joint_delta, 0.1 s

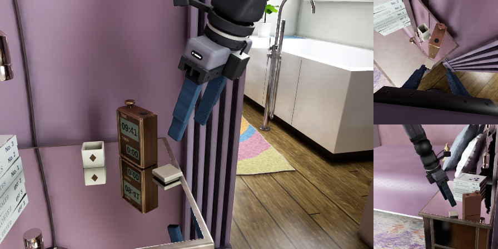R joints 21 33 122 -63 10 76, 462 -198 106, 27 -27 -93, -59 -80 6, 70. Torso joints 708. Camera 488 323 310, -4 -93 -37, -100 3 3

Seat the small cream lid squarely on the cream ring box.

R481536488262509786500
